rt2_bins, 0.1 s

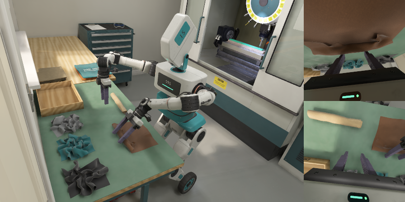R 487 -222 133, 0 1 -100, 19 98 1, 51. L 547 20 26, 71 -14 -69, 19 98 0, 79. Base. Camera 1052 808 837, -59 -62 -51, -75 65 8

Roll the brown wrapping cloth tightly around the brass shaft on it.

0 128 128 128 128 128 128 154 125 129 128 128 128 128 98 128 128 128
